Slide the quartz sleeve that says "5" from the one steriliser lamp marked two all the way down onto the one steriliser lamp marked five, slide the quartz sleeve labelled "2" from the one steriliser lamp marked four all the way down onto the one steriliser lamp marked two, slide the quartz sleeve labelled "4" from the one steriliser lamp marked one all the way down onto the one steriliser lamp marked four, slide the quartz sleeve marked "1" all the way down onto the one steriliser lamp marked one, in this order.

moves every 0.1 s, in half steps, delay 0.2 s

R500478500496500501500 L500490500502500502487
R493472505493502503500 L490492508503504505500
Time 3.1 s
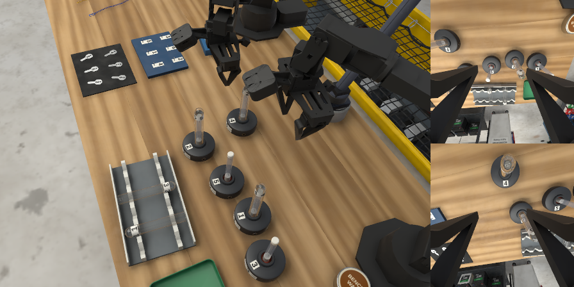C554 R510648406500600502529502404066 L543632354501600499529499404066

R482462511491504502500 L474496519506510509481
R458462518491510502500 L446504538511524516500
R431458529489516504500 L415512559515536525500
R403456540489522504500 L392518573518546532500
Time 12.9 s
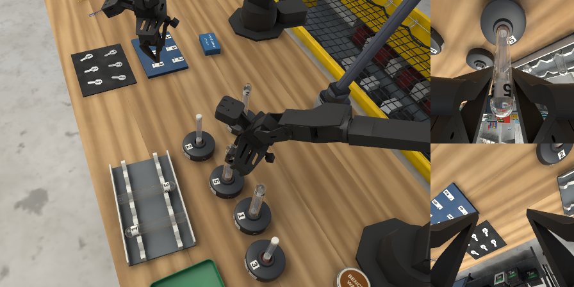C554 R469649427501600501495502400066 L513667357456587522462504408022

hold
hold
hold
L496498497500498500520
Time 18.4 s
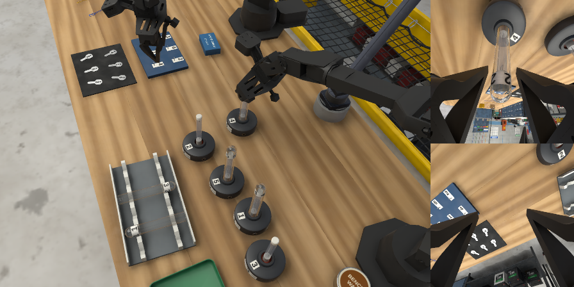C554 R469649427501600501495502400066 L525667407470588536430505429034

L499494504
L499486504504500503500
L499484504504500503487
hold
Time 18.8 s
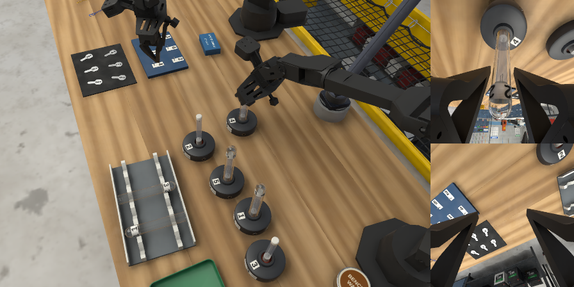C554 R469649427501600501495502400066 L525670407470588536430505429031

hold
L499484504504500503494
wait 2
L497462506505500505500
L495440505507500507500
L495418507509500508500
L495394507
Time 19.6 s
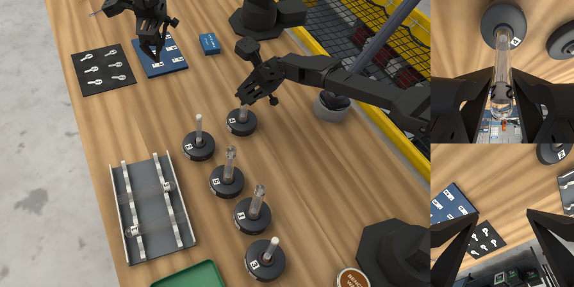C554 R469649427501600501495501400066 L525670407470588536430505429022

L495370507509502508500
L499356506509502508500
L499348504
L502346502509502508500
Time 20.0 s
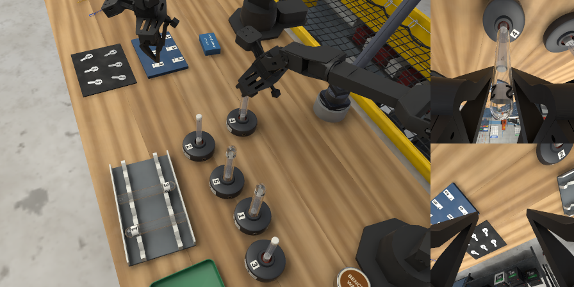C554 R469649427501600501495501400066 L525661407470588536430505429022

L502356502507502505500
L502370500505502505500
L493388495503500505500
L480406486504496503500
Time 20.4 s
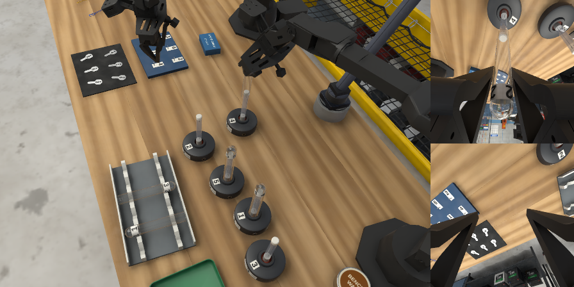C554 R469649427501600501495501400066 L525644408470588537429506430022

L452428466504490503500
L423452444504482503500
L400466427504476503500
L387472419503472505500
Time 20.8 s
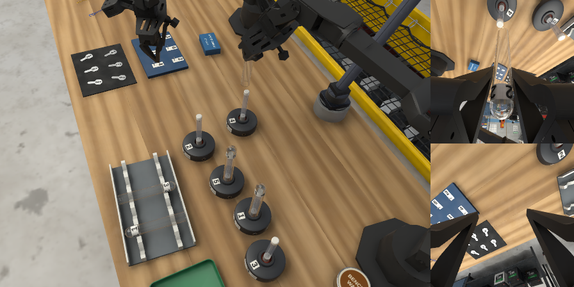C554 R469649427501600501495501400066 L522633406470588537430506429022

L387476421501472504500
L391480424501474504500
L409486435503478505500
L430492450503482505500
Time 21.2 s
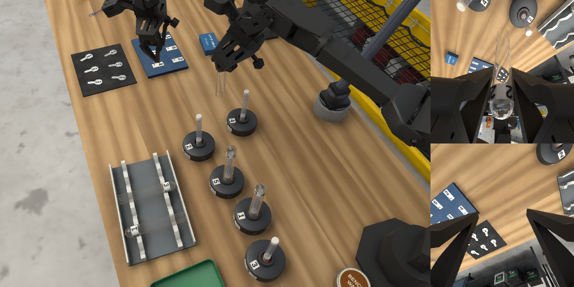C554 R469649427501600501495501400066 L505631393465588532441505419022

L459500468
L482504486502496502500
L495502495
hold
